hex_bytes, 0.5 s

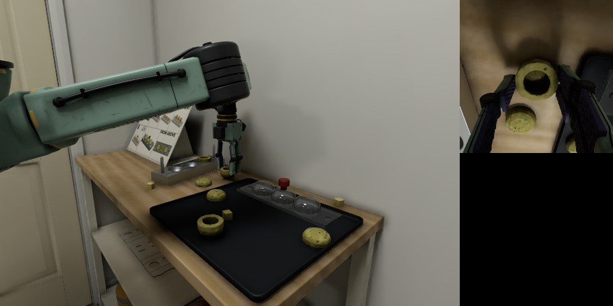R -8 237 792, 1 100 0, 75 -1 -66, 51. Base. Camera 281, 0 23 97, 100 0 0

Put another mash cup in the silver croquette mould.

7816004A980380471B95A800800800
